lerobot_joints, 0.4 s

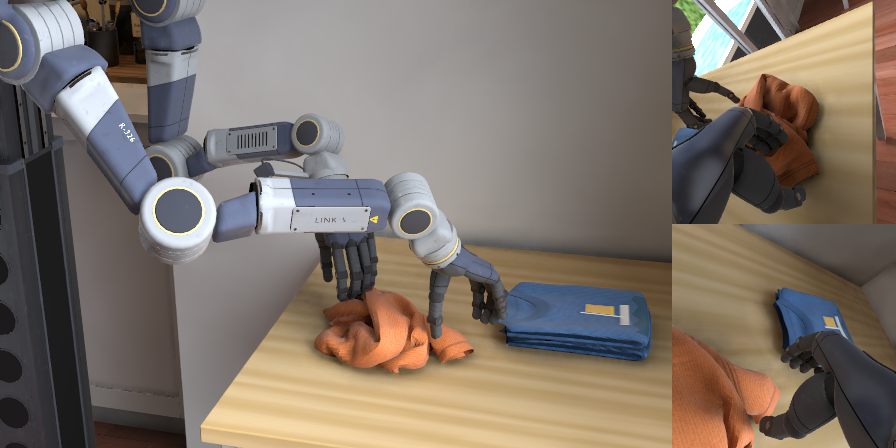R joints 12 49 -54 50 56 -53 -33, 612 -28 55, 0 -1 -100, 61 79 -1, 71, tips 15 4 125, 21 90 126, 4 90 125, -12 91 122, -28 92 108. L joints -10 1 -2 101 25 -75 -42, 406 53 57, 0 0 -100, -59 80 0, 58, tips 15 -11 125, 21 -84 125, 4 -84 125, -12 -84 122, -27 -85 109. Torso joints 639. Base. Camera 781 -1324 707, -24 90 -36, 97 26 -1
{"right_j1.pos": 11.9, "right_j2.pos": 48.7, "right_j3.pos": -53.8, "right_j4.pos": 50.2, "right_j5.pos": 56.3, "right_j6.pos": -53.0, "right_j7.pos": -33.0, "right_grip.pos": 74, "right_thumb_x.pos": 15.0, "right_thumb_y.pos": 3.8, "right_thumb_z.pos": 124.6, "right_index_x.pos": 21.0, "right_index_y.pos": 90.2, "right_index_z.pos": 125.5, "right_middle_x.pos": 4.1, "right_middle_y.pos": 89.8, "right_middle_z.pos": 125.3, "right_ring_x.pos": -12.4, "right_ring_y.pos": 91.0, "right_ring_z.pos": 121.6, "right_little_x.pos": -28.0, "right_little_y.pos": 92.0, "right_little_z.pos": 108.3, "left_j1.pos": -10.3, "left_j2.pos": 1.4, "left_j3.pos": -1.5, "left_j4.pos": 101.5, "left_j5.pos": 24.6, "left_j6.pos": -74.9, "left_j7.pos": -42.1, "left_grip.pos": 60, "left_thumb_x.pos": 14.9, "left_thumb_y.pos": -10.9, "left_thumb_z.pos": 124.6, "left_index_x.pos": 21.0, "left_index_y.pos": -83.7, "left_index_z.pos": 125.4, "left_middle_x.pos": 4.2, "left_middle_y.pos": -83.5, "left_middle_z.pos": 125.4, "left_ring_x.pos": -12.4, "left_ring_y.pos": -83.8, "left_ring_z.pos": 121.6, "left_little_x.pos": -27.4, "left_little_y.pos": -85.5, "left_little_z.pos": 109.4, "t1.pos": 639.0, "forward.pos": 0.0, "left.pos": 0.0, "turn_left.pos": 0.0}

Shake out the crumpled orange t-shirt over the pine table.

{"right_j1.pos": 10.5, "right_j2.pos": 47.8, "right_j3.pos": -53.2, "right_j4.pos": 45.6, "right_j5.pos": 58.7, "right_j6.pos": -49.6, "right_j7.pos": -38.2, "right_grip.pos": 75, "right_thumb_x.pos": 15.1, "right_thumb_y.pos": 3.2, "right_thumb_z.pos": 124.6, "right_index_x.pos": 20.9, "right_index_y.pos": 90.6, "right_index_z.pos": 125.5, "right_middle_x.pos": 4.1, "right_middle_y.pos": 89.5, "right_middle_z.pos": 125.3, "right_ring_x.pos": -12.4, "right_ring_y.pos": 91.2, "right_ring_z.pos": 121.7, "right_little_x.pos": -27.9, "right_little_y.pos": 92.0, "right_little_z.pos": 108.5, "left_j1.pos": -9.8, "left_j2.pos": 1.2, "left_j3.pos": -1.2, "left_j4.pos": 96.3, "left_j5.pos": 27.4, "left_j6.pos": -72.3, "left_j7.pos": -50.0, "left_grip.pos": 61, "left_thumb_x.pos": 15.1, "left_thumb_y.pos": -10.1, "left_thumb_z.pos": 124.6, "left_index_x.pos": 20.9, "left_index_y.pos": -83.6, "left_index_z.pos": 125.1, "left_middle_x.pos": 4.1, "left_middle_y.pos": -83.2, "left_middle_z.pos": 124.9, "left_ring_x.pos": -12.4, "left_ring_y.pos": -84.3, "left_ring_z.pos": 121.6, "left_little_x.pos": -27.4, "left_little_y.pos": -85.5, "left_little_z.pos": 109.4, "t1.pos": 640.5, "forward.pos": 0.0, "left.pos": 0.0, "turn_left.pos": 0.0}
